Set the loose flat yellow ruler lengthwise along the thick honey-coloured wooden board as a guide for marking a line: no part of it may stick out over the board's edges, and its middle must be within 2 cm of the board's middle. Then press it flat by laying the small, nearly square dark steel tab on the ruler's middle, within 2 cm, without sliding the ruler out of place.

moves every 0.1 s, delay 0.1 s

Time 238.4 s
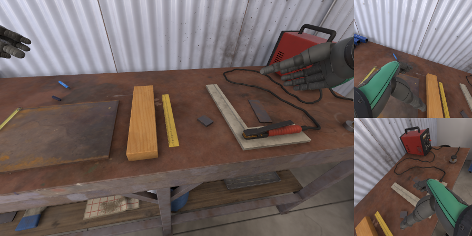C542 R558536331442560555580528554096t515488623i521606624m504606625r487607622l472604602e625547251 L418525330565565540558492419096t515512623i521394624m504394625r487393622l472396602e382560242

hold
Lm500502500
Li498500500m500519499r500511501l500502501
Li496500500m500544485r500542494l502524507
Li495500500m502555462r502563467l506554496
Lm502541456r503550448l507561468
Li498500500m502517469r502523457l505538455
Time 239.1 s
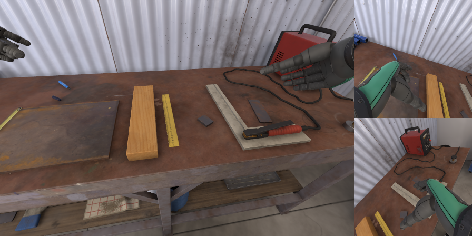C542 R558536331442560555580528554096t515488623i521606624m504606625r487607622l472604602e625547251 L418525330565565540558491419076t515512623i517395624m505448599r488450602l476438605e382561242

Ll501511465
Lm500501494l500500486
Lm500500496r500500498l500498495
L502500501500502501500r500500498l500499497
L506501502501504502500r500500498
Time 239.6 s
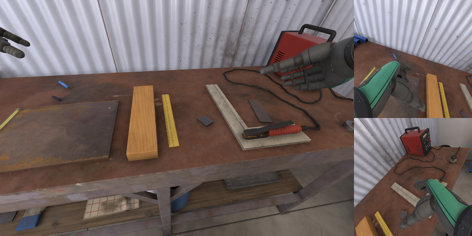C542 R558536331442560555580528554096t515488623i521606624m504606625r487607622l472604602e625547251 L418525330565565540558492419072t515512623i515395624m506457575r490461569l478461562e382560242

L513502505503508504500r500500498l501500499
L520504507504513507500l501500499
L526505510505518509500
L531506512506522511500r500499499
L535508513507524512500
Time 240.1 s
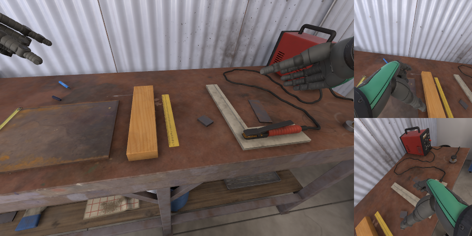C542 R558536331442560555580528554096t515488623i521606624m504606625r487607622l472604602e625547251 L427527333565570529538502408072t515512623i515394624m506456575r490461567l479461560e384561246

L537509514507524513500
L537510514507524513500
L537511514507524513500
L538512513508525512500
L538514513508525512500
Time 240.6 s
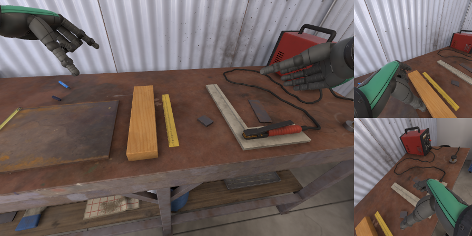C542 R558536331442560555580528553096t515488623i521606624m504606625r487607622l472604602e625547251 L446533340555583510492517402072t515512623i515394624m506456575r490460567l479461560e391561258

L538515513507524512500
L539516513507524513500
L539518513507524513500
L540520514507524512500
L540523513507523512500
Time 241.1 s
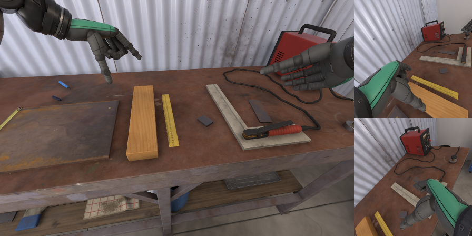C542 R558536331442560555580528553096t515488623i521606624m504606625r487607622l472604602e625547251 L466542346537593499446521419072t515512623i515394624m506456575r490460567l479461560e403559270

L540525513508523512500
L539528513507523512500
L539531512507523512500
L537536511507523511500
L535539511507522511500
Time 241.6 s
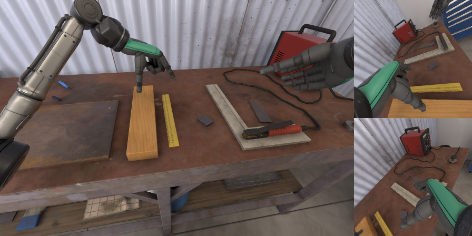C542 R558536331442560555580528553096t515488623i521606624m504606625r487607622l472604602e625546251 L486558353515599499413513452072t515512623i515394624m506456575r490460567l479461560e418555281

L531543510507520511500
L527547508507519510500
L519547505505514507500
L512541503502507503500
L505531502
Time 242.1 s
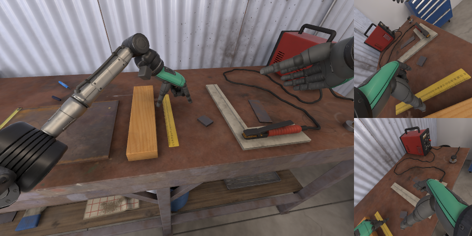C542 R558536331442560555580528553096t515488623i521606624m504606625r487607622l472604602e624546251 L499581357499600506401500483072t515512623i515394624m506456575r490460567l479461560e433556285

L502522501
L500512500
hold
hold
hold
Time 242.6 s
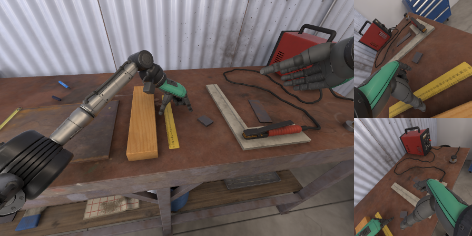C542 R558536331442560555580528554096t515488623i521606624m504606625r487607622l472604602e625547251 L500589358499600506401500483072t515512623i515394624m506456575r490460567l479461560e435560284

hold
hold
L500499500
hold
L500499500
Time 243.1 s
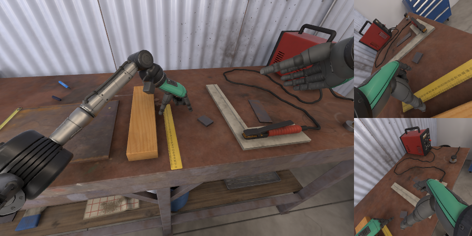C542 R558536331442560555580528554096t515488623i521606624m504606625r487607622l472604602e625547251 L500589358499600506401500483072t515512623i515394624m506456575r490460567l479461560e435560284

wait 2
L500495499
L500490497
L502484489
L503484479
L504493467500501501500e481511492
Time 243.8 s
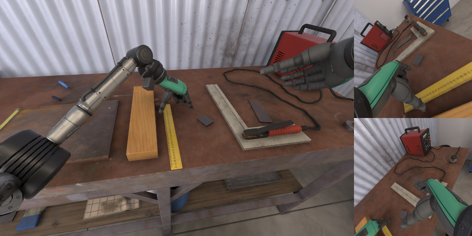C542 R558536331442560555580528554096t515488623i521606624m504606625r487607622l472604602e625547251 L501584355499600507401500483072t515512623i515394624m506456575r490460567l479461560e434560284

L505504461e479516488
L505514465500501500500
L504517474500501500500
L502516485
L501512494
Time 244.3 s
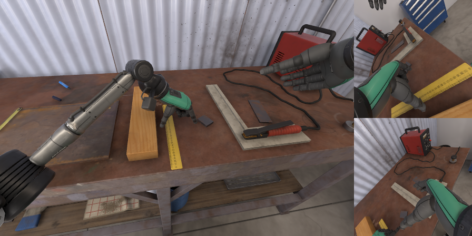C542 R558536331442560555580528554096t515488623i521606624m504606625r487607622l472604602e625547251 L503588339499600508401500485072t515512623i515394624m506456575r490460567l479461560e425568278

L501507498
hold
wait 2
L500501500
L500503500
L500505500499500500500
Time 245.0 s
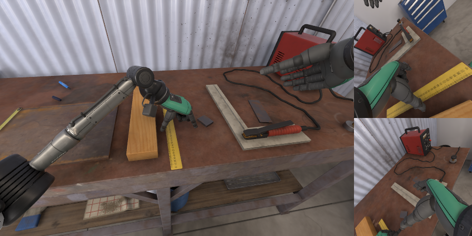C542 R558536331442560555580528554096t515488623i521606624m504606625r487607622l472604602e625547251 L503591338499600507401500485072t515512623i515394624m506456575r490460567l479461560e424570277

L500505500
L500505500
L500505500
L500505500
L500505500
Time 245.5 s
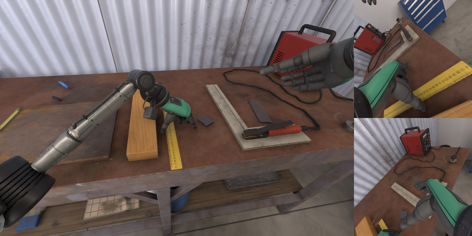C542 R558536331442560555580528554096t515488623i521606624m504606625r487607622l472604602e625547251 L503594338499600507401500485072t515512623i515394624m506456575r490460567l479461560e425571276

L499505500
L499505500
L500505500
L500506500
L500499500
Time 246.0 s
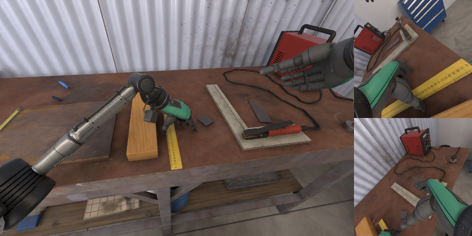C542 R558536331442560555580528554096t515488623i521606624m504606625r487607622l472604602e625547251 L503596338499600507401500485073t515513623i515394624m506456575r490460567l479461560e425571276

hold
hold
hold
hold
hold
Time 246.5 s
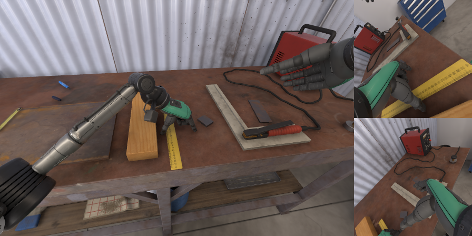C542 R558536331442560555580528554096t515488623i521606624m504606625r487607622l472604602e625547251 L503596338498600507401499485073t515513623i515394624m506456575r490460567l479461560e425571276

L501500500t500495501i500504501
L502500500t500490502i500509502
L503499500t500488501i500512501
L503500500t500487500i499514496
Lt500488495i499512492
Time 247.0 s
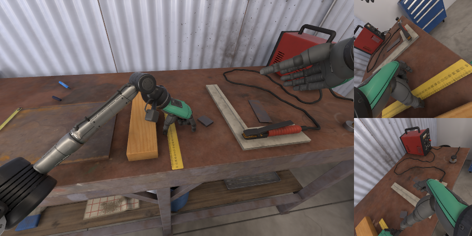C542 R558536331442560555580528554096t515488623i521606624m504606625r487607622l472604602e625547251 L504595338499600507401500485058t515504624i515405625m506456575r490460567l479461560e425571276

L502501500t500487489i500512485
L503501501t501486484i501509486
L503500501t501494491i501504493
L502499500t501495493i501502497
L502499500t500491498i501508499m500500498r500500498l500500499
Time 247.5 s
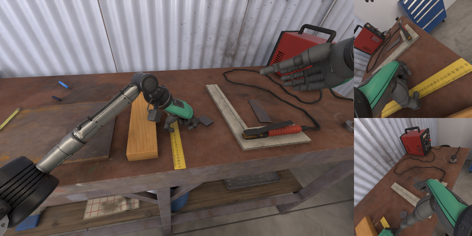C542 R558536331442560555580528554096t515488623i521606624m504606625r487607622l472604602e624547251 L505596339498600506401499485032t516486609i516422609m506456575r490460567l479461560e426571276

L502499500t500499498i500501499m500500499r500500499l500501500
L502500500t500495498i500504498l500500499
Lt500503499i500496500m500500501l500500501
L499500499
L497500499t500503500
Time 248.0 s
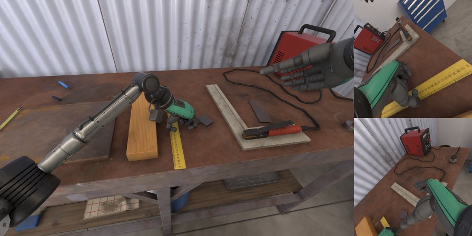C542 R558536331442560555580528554096t515488623i521606624m504606625r487607622l472604602e624547251 L506596339499600507401500485028t516483607i516423608m506456574r490460566l479461560e427571277

L495499499
L494499499
L493501498
L493503498
L494505499
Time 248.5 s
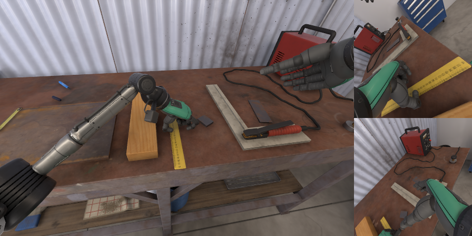C542 R558536331442560555580528554096t515488623i521606624m504606625r487607622l472604602e625547251 L503596338499600507401500485030t516484607i516422608m506456574r490460566l478461560e425571276

L496504499
L497504499
hold
hold
hold
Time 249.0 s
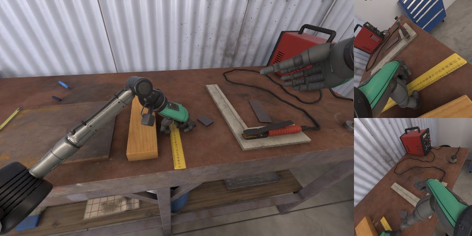C542 R558536331442560555580528554096t515488623i521606624m504606625r487607622l472604602e625547251 L501598338499600507401500485030t516484607i516422608m506456574r490460566l478461560e423573274

L499500500
L496500501500501500500
L495501501
L495501501500501500500
L495501500
L495501501501501500500
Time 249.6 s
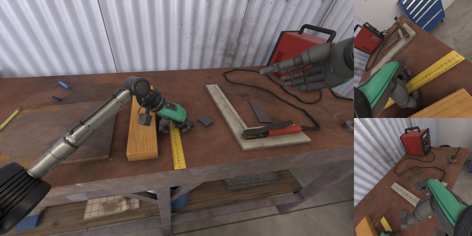C542 R558536331442560555580528554096t515488623i521606624m504606625r487607622l472604602e625547251 L499599338499600507401500486030t516484607i516422608m506456574r490460566l478461560e423573274

L497503500
L499504500
L500505500
L500505500
L500500500
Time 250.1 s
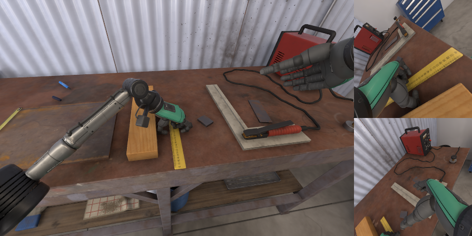C542 R558536331442560555580528554096t515488623i521606624m504606625r487607622l472604602e625547251 L499600338499600508401500487029t516484607i516423607m506456574r490460566l478461560e422573274

Li499500500
hold
hold
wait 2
Lt501496500i501504500
Lt501495500i501505500
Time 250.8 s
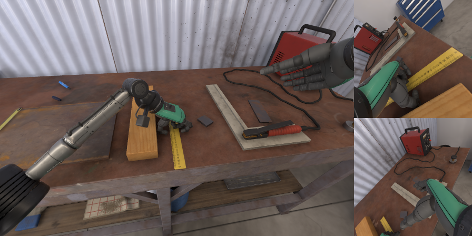C542 R558536331442560555580528554096t515488623i521606624m504606625r487607622l472604602e625547251 L498600338499600507401500487029t516484607i516423607m506456574r490460566l478461560e422573274

L499501500
Lt500497499i500505500
Lt500498500i500505501
L500501500t500498500
Li500505500
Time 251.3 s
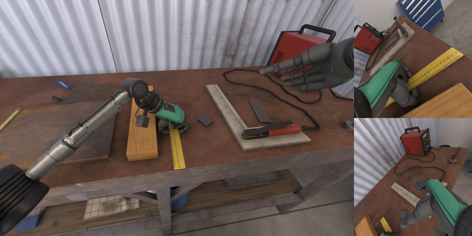C542 R558536331442560555580528554096t515488623i521606624m504606625r487607622l472604602e625547251 L498600338499600507401500487019t517478606i517431607m506456574r490460566l478461560e422573274

Lt501497500i501505500
Lt500498500i500501500
Lt500498499i500502499l500500499
Lt500496498i501504498m500500497r500499498l501500498
Lt500495498i501507498r500500497l501500497
Lm500500497r500500497
Li501507498m500500497r500500497l501500497
